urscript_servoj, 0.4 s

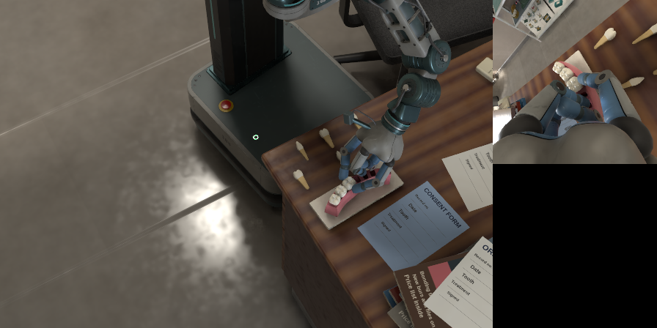R joints 49 -62 52 96 49 31 -105, 573 -266 72, 1 -66 -75, -1 75 -66, 0, tips 0 22 128, 20 0 160, 0 -18 96, -19 0 160. Torso joints 577. Base. Camera 1132 -944 1737, -39 27 -88, 62 78 -3
servoj([0.8558, -1.0766, 0.9135, 1.6702, 0.8551, 0.5332, -1.8282])
rq_move(255)
set_thumb([0.000, 0.022, 0.128])
set_index([0.020, 0.000, 0.160])
set_middle([0.000, -0.018, 0.096])
set_ring([-0.019, 0.000, 0.160])
set_torso([0.577])
set_base([0.000, 0.000, 0.0000])

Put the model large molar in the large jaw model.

servoj([0.8568, -1.0766, 0.9154, 1.6701, 0.8521, 0.5316, -1.8276])
set_thumb([0.000, 0.029, 0.121])
set_index([0.026, 0.000, 0.158])
set_middle([0.000, -0.023, 0.096])
set_ring([-0.026, 0.000, 0.158])
set_base([0.000, 0.000, 0.0001])
